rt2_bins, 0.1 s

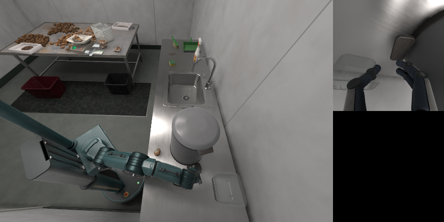R 438 -539 1015, 45 -13 -89, 32 95 3, 30, tips 0 -23 122, 10 22 123, -10 22 123. Camera 225 -493 1824, 40 42 -82, 73 -68 0

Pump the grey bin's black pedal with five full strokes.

0 129 128 127 128 128 128 181 128 128 128 128 128 128 128 128 128
